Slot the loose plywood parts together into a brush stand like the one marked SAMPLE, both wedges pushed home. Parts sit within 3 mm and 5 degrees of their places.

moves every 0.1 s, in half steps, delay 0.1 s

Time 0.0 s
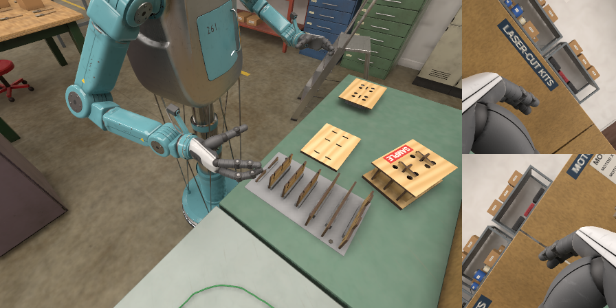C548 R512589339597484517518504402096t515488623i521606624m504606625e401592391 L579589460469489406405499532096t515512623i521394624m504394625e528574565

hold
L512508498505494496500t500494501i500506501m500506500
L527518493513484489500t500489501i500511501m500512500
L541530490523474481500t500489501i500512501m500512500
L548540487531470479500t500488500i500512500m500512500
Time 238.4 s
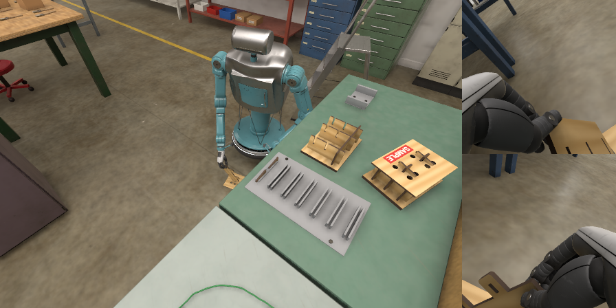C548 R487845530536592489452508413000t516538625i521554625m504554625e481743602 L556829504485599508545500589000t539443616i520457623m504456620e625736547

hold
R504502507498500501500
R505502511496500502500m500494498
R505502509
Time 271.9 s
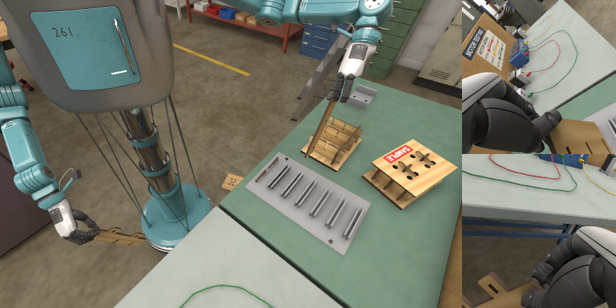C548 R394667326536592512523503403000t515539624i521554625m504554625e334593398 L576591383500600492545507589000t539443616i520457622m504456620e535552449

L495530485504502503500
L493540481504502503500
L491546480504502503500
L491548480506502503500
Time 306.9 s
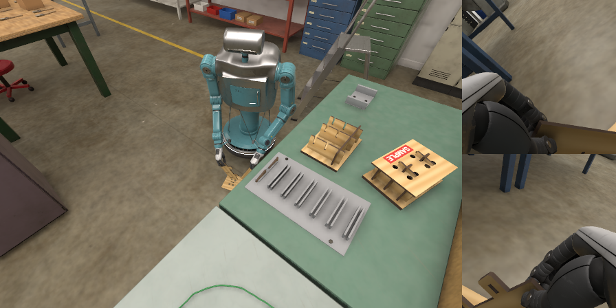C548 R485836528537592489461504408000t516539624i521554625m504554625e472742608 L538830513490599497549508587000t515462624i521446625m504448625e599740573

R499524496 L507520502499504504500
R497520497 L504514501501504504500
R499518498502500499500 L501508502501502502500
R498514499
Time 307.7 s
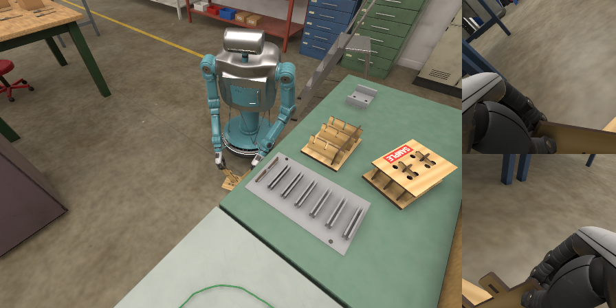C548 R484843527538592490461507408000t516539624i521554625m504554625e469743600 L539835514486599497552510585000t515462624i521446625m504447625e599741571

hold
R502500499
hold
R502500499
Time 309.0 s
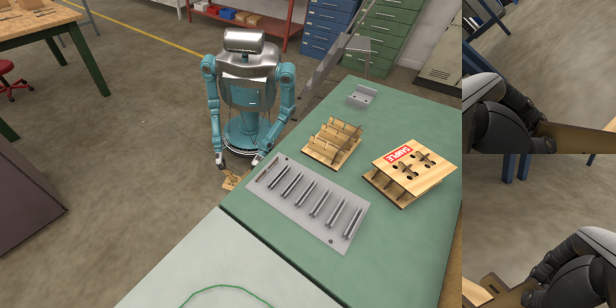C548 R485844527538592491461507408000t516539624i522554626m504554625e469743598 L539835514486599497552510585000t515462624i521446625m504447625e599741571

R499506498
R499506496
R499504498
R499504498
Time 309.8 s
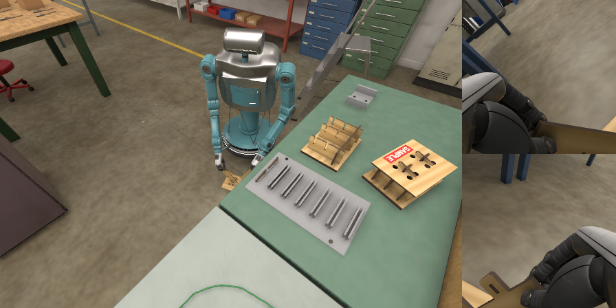C548 R484845525538592490461506408000t516539624i522555626m504554625e468743596 L539835514486599497552510585000t515462624i521446625m504447625e599741571

R508504512496500501500
R508506512496500501500
R508506514497500503500
R506506515497500503500
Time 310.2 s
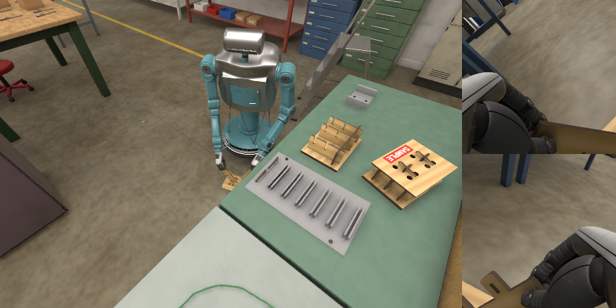C548 R485845526537592488461503408000t516539624i521555625m504554625e469743598 L539835514486599497552510585000t515462624i521446625m504447625e599741571

R506506515
R506508515496498501500
R506508515
R506508515498500501500
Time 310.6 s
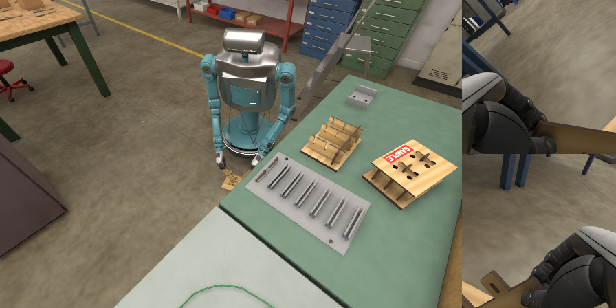C548 R485844528536592485462500408000t516539624i521555625m504554625e470743599 L539835514486599497552510585000t515462624i521446625m504447625e599741571

R508508514498500501500
R508508514497500503500
R505508511
hold
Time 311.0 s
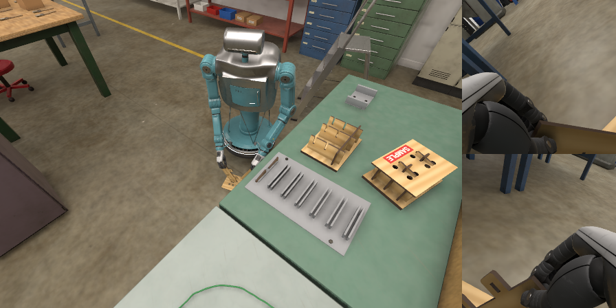C548 R486844530535592482461497408000t516539624i521555625m504554625e471743601 L539835514486599497552510585000t515462624i521446625m504447625e599741571

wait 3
R502510506t500520492m500494498
hold
R504510505
R502506499
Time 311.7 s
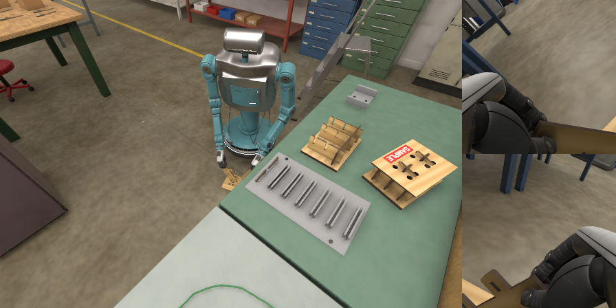C548 R486845531535592482462496408000t516539624i521555625m504554625e471743601 L539835514486599497552510585000t515462624i521446625m504447625e599741571

R501506502
R501506502
R501506502
hold
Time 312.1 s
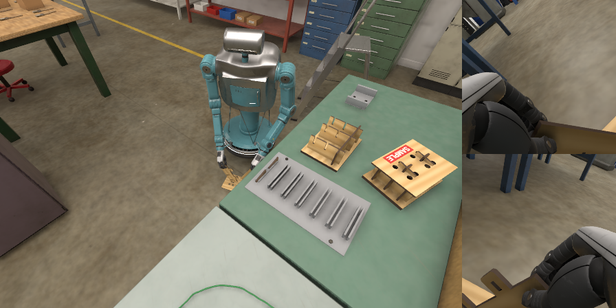C548 R486846531535592482462496408000t515540624i521554625m504554626e471743600 L539835514486599497552510585000t515462624i521446625m504447625e599741571

R501506502
hold
hold
hold
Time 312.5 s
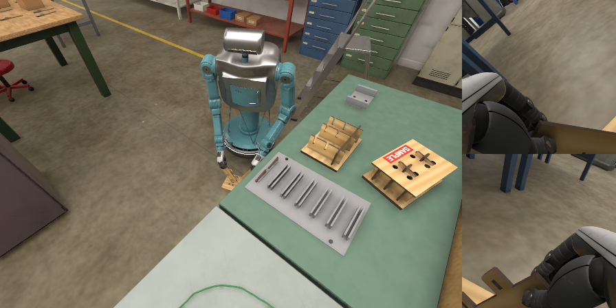C548 R486846531534592482462496408000t515540624i520554625m504554626e471743599 L539835514486599497552510585000t515462624i521446625m504447625e599741571

R502500501
R502496501t502517493i500487495m500492496
R502494501
R502494501498498501500
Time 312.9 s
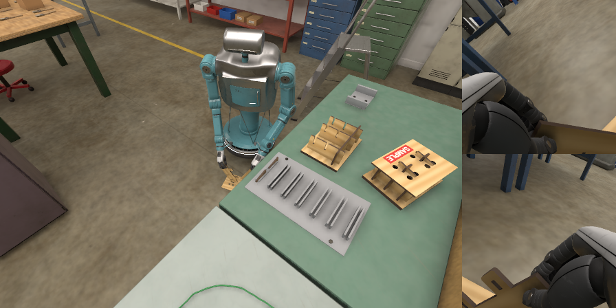C548 R487846531535592482462497408000t515541624i521553625m504554626e471743600 L539835514486599497552510585000t515462624i521446625m504447625e599741571

R504498501
R507500502498496501500
R509500502496496501500
R507502502496496501500
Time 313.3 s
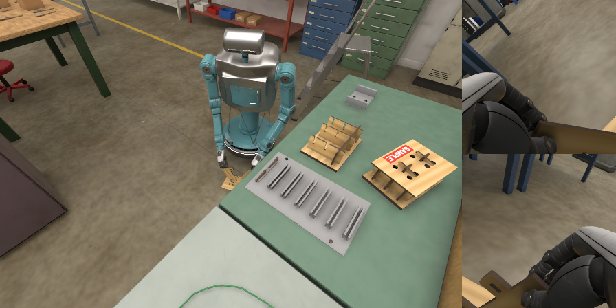C548 R488846531535592482463496407000t515539624i523553625m503554626e471743600 L539835514486599497552510585000t515462624i521446625m504447625e599741571

hold
hold
hold
R501496502
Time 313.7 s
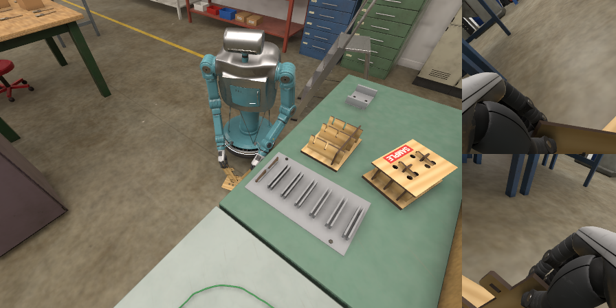C548 R489846532534592481465494407000t515538624i523553625m503554626e471743600 L539835514486599497552510585000t515462624i521446625m504447625e599741571

R500492500
R502492499500502500500
R502494499
R504498499500504500500
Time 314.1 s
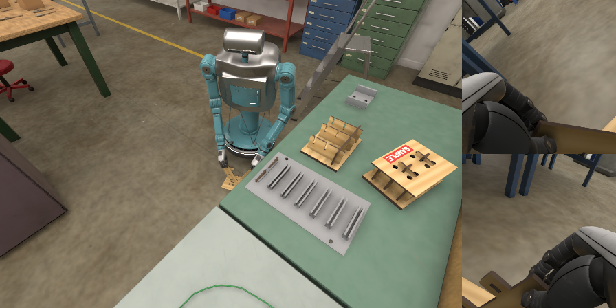C548 R489844531534592481464494407000t515538624i523553625m503554626e471743602 L539835514486599497552510585000t515462624i521446625m504447625e599741571

R505498496500506500500
R507500496500506500500
R508500498500506500500
R505500496500506500500
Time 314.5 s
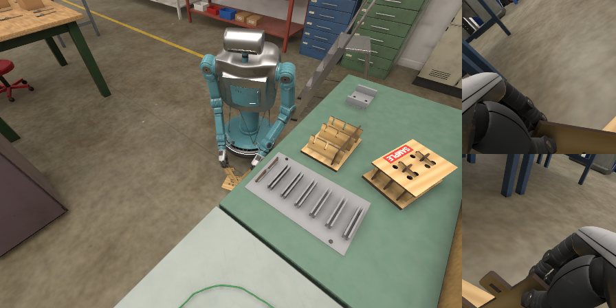C548 R490844531533592480461494408000t515538624i523553625m503554626e474743602 L539835514486599497552510585000t515462624i521446625m504447625e599741571

R506500498501506502500
hold
hold
hold
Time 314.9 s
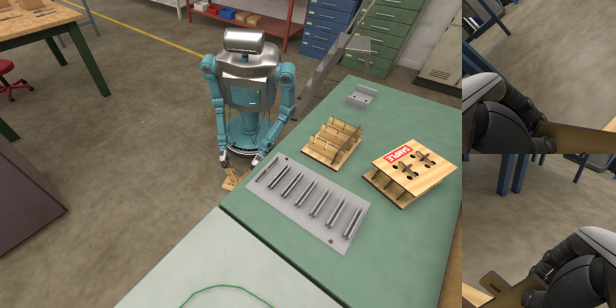C548 R491844531532592479458494410000t515538624i523553625m503554626e478742601 L539835514486599497552510585000t515462624i521446625m504447625e599741571

Lt500482493m500509495
hold
hold
R502502501 Lm502507496
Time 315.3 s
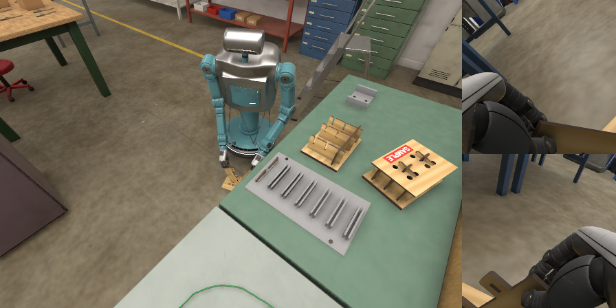C548 R491844531532592479458494410000t515538624i523553625m503554626e478742601 L539835514486599497552510585000t515462624i521446625m503448625e599741571

R502504501e488504495
R502504501t502520492i497487494m502492496e488504495
Re493502496
Lm500509495
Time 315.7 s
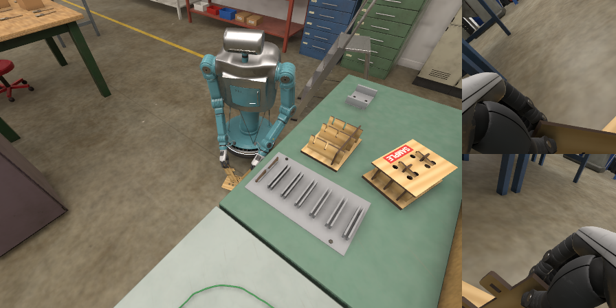C548 R491845531532592479458494410000t515539624i522554625m504554626e476743601 L539835514486599497552510585000t515462624i521446625m505447625e599741571

hold
hold
R496502495503500497500
R495502491505500496500 Lm501508496
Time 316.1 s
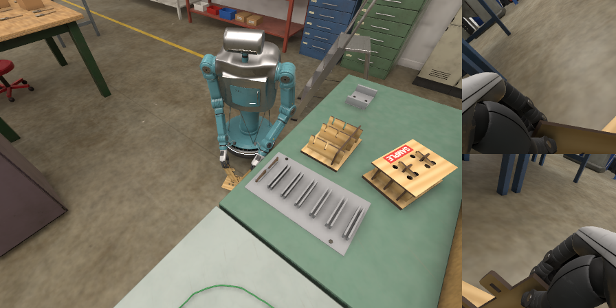C548 R491845531532592479458494410000t515539624i522554625m505554626e476742600 L539835514486599497552510585000t515462624i521446625m503448624e599741571

R494502485509500495500
R492500479511500495500
R491500476511500495500
R490502478511500495500
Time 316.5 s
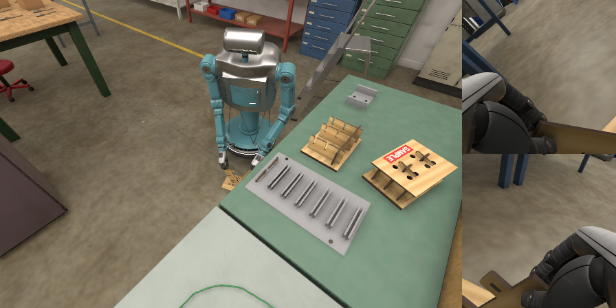C548 R490846528535592484458501409000t515539624i522554625m505554626e475743598 L539835514486599497552510585000t515462624i521446625m504447625e599741571

R491502477513498496500
R490502478513498496500
R490500478511500495500
R490502480511500495500
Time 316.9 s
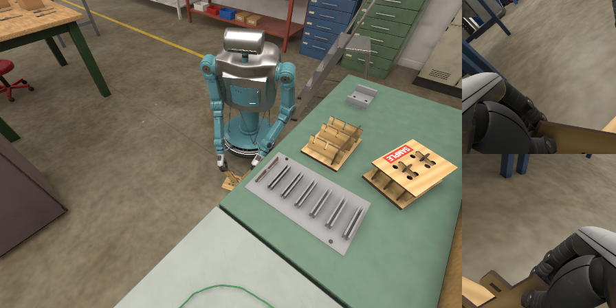C548 R488846523539592494459511410000t515539624i522554625m505554626e475743593 L539835514486599497552510585000t515462624i521446625m504447625e599741571

R493502483511500495500e491502477
R494500487508500498500e491502484
R496500493504500499500t503520492
hold
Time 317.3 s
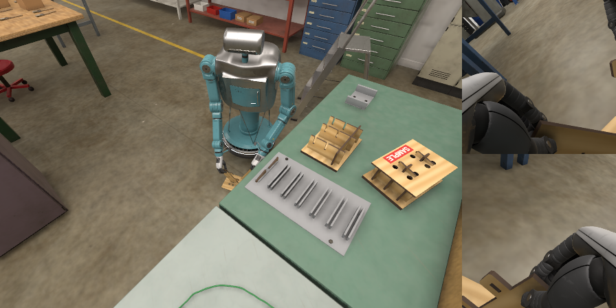C548 R486846520541591499459518411000t515539624i522554625m505554626e474743588 L539835514486599497552510585000t515462624i521446625m504447625e599741571

hold
hold
hold
hold
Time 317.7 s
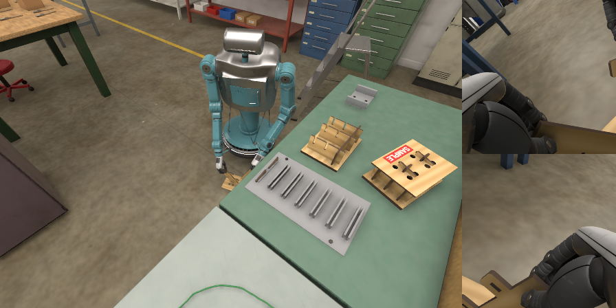C548 R486846520541591500459519411000t516539624i522554625m505554626e473743588 L539835514486599497552510585000t515462624i521446625m504447625e599741571

hold
R498500501
hold
hold
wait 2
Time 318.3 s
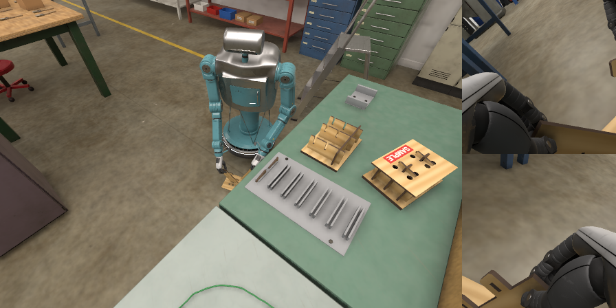C548 R486846520541591500459518411000t516539624i522554625m505554626e473743588 L539835514486599497552510585000t515462624i521446625m504447625e599741571

R501500502
hold
R501502502
hold
R500502500e491502498
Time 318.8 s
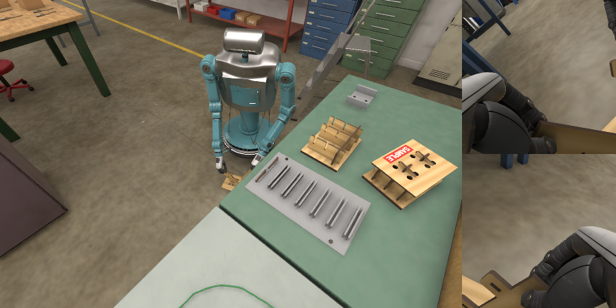C548 R486846521541591500459518411000t516539624i522554625m505554626e473743588 L539835514486599497552510585000t515462624i521446625m504447625e599741571

R500502500e489502497
R500502500e493500496
R502502499e495500497
Re495500497
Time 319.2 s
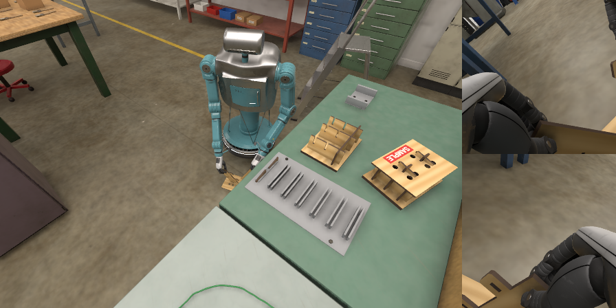C548 R486847521541591500459518411000t516539624i522554625m505554626e472743587 L539835514486599497552510585000t515462624i521446625m504447625e599741571

R500502500
R500500500
hold
R501500502
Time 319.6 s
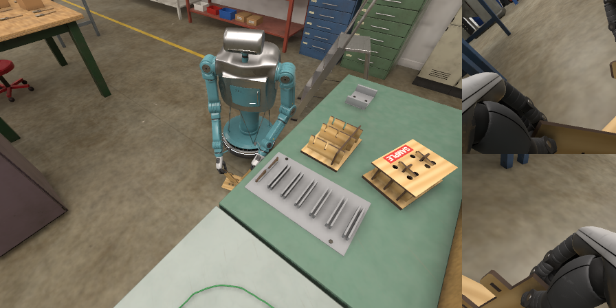C548 R486847520541591500459518411000t516539624i522554625m505554625e471743587 L539835514486599497552510585000t515462624i521446625m504447625e599741571

hold
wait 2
Rt504521492
R499500498
R499500496
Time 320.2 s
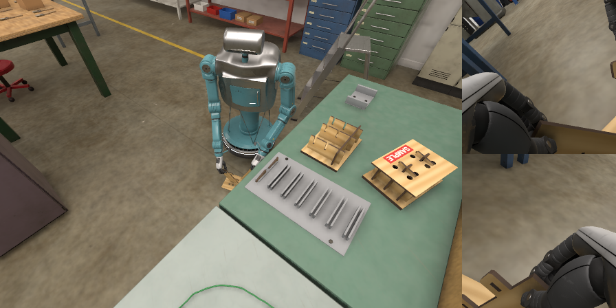C548 R486847521541591500459518411000t516539624i522554625m505554625e471743587 L539835514486599497552510585000t515462624i521446625m504447625e599741571

hold
R497500497
hold
R499500498
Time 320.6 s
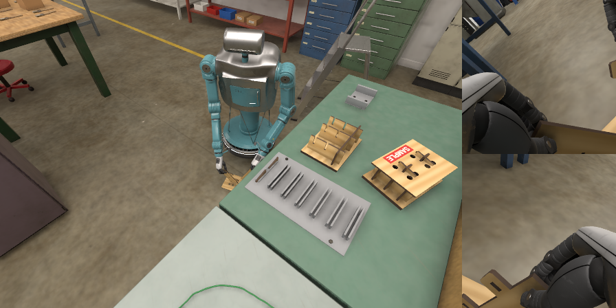C548 R486847520541591500459518411000t516539624i522554625m505554625e471743586 L539835514486599497552510585000t515462624i521446625m504447625e599741571

Re493500498
R501500502498500501500
R502500506494500502500
R505498509492500502500
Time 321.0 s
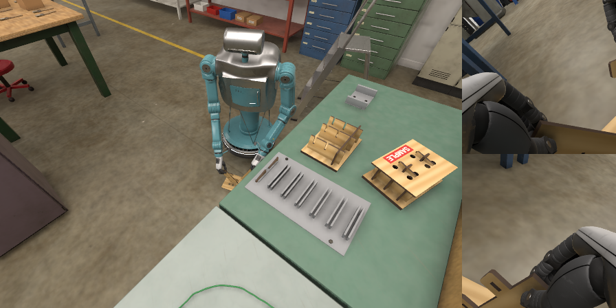C548 R486847520541591500459518411000t516539624i522554625m505554625e470743586 L539835514486599497552510585000t515462624i521446625m504447625e599741571

R507498510494498502500
R505498511495498504500
R505498511495500504500
R506498513492500502500
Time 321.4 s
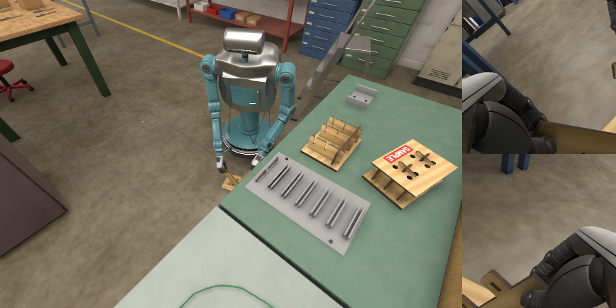C548 R487847521540592496460514410000t516539624i522554625m505554625e471743589 L539835514486599497552510585000t515462624i521446625m504447625e599741571

R505498511492498502500
R503500512494498502500
R505500511494500502500
R505500511494500502500
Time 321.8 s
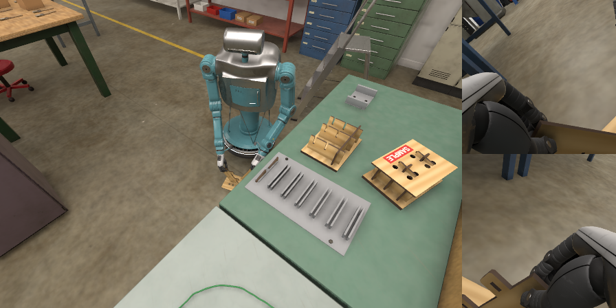C548 R488847524538592492460508409000t516539624i522554625m505554625e472743592 L539835514486599497552510585000t515462624i521446625m504447625e599741571

R505500511495500504500
R503500512495500504500
R505500511494500502500
R505500511494500502500
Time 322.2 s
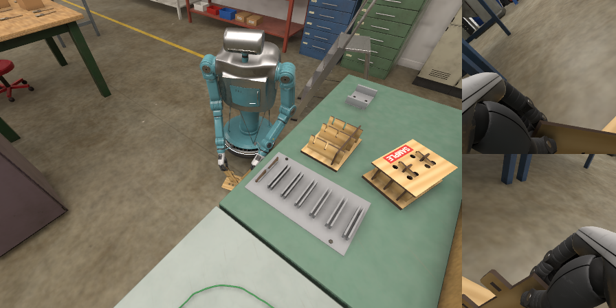C548 R489847526536593488460504409000t516539624i522554625m505554625e474743595 L539835514486599497552510585000t515462624i521446625m504447625e599741571

R506500513494500502500
R506500513494500502500
R505500509494500502500
R504500505
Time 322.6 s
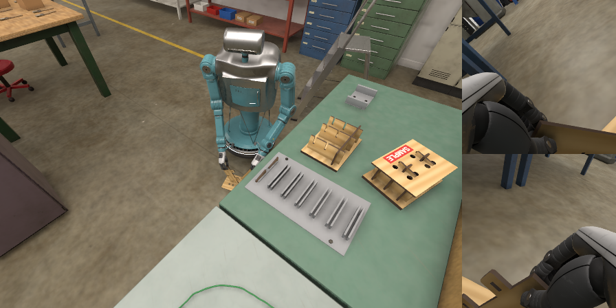C548 R490847529535592484460499408000t516539624i522554625m505554625e475743596 L539835514486599497552510585000t515462624i521446625m504447625e599741571

hold
R501500502
hold
hold
R498500501
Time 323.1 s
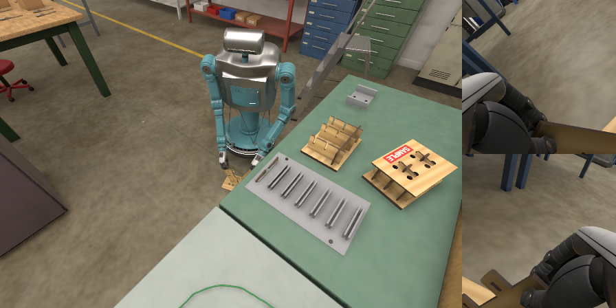C548 R490847529534592482460498408000t516539624i522554625m505554625e476743597 L539835514486599497552510585000t515462624i521446625m504447625e599741571

R494500502
R492502502
R493502504e488502501
R493502504e486502502
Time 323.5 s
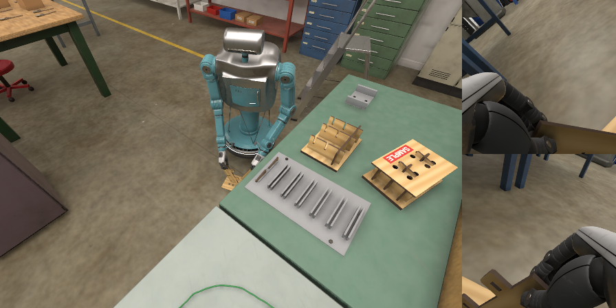C548 R489847530534592482460498409000t516539624i522554625m505554625e475743597 L539835514486599497552510585000t515462624i521446625m504447625e599741571

R491502505e488502503
R490502503e492500502
R492502502e494500502
R494502502e496500499
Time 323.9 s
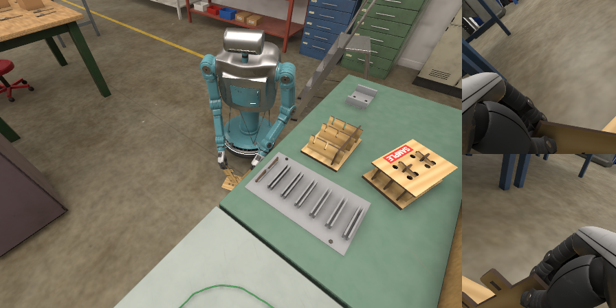C548 R487847531534592482460498408000t516539624i522554625m505554625e473743597 L539835514486599497552510585000t515462624i521446625m504447625e599741571

Re497500497
hold
R500502500
R498504501
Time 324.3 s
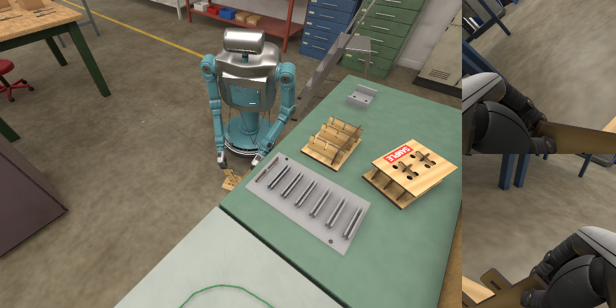C548 R487848531534592482460498408000t516539624i522554625m505554625e472743597 L539835514486599497552510585000t515462624i521446625m504447625e599741571

R500500500
hold
hold
R500500500
